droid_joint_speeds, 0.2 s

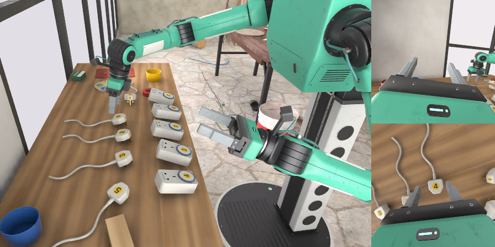R joints 68 21 -74 75 58 -87 -117, 717 -109 88, 19 -4 -98, -22 -98 0, 67. L joints -21 22 16 133 -83 13 -70, 492 334 273, 91 -27 32, -25 -96 -10, 82. Torso joints 665. Base. Camera 633 829 572, -17 -84 -52, -98 17 5

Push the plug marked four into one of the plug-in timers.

[-0.01, -0.01, -0.01, -0.01, -0.01, 0.01, 0.00, 0.39, -0.17, 0.13, -0.63, -0.07, -0.16, -1.16, -0.12, 0.25, 0.008, 0.000, 0.000, 0.00]
